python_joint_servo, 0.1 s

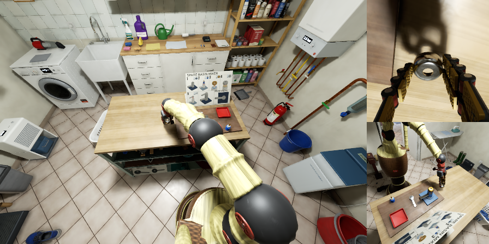R joints -37 14 69 41 -1 36 1, 620 447 920, 26 19 -95, -60 80 0, 50. Torso joints 257. Camera 50 210 1738, 57 11 -81, 18 -98 0
arm.servo_j([-0.650, 0.250, 1.208, 0.719, -0.009, 0.635, 0.013])
arm.gripper.move(0.050)
torso.move(0.257)

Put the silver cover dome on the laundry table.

arm.servo_j([-0.647, 0.295, 1.214, 0.708, -0.006, 0.596, 0.003])
arm.gripper.move(0.041)
